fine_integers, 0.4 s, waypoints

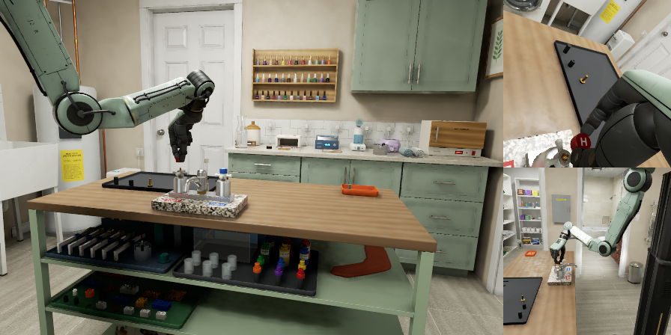R 541 -115 990, 2 1 -100, 50 87 1, 9, tips 20 36 148, 21 74 150, 8 54 76, -14 51 68. Base. Camera -340 -804 1143, 89 42 -17, 43 -90 2
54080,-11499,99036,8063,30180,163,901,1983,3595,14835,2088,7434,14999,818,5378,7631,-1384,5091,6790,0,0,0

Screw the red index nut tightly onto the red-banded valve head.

53363,-12444,97660,7436,30498,54,0,2185,4918,14507,2264,6099,14602,815,5380,7621,-1381,5059,6825,13,0,-2
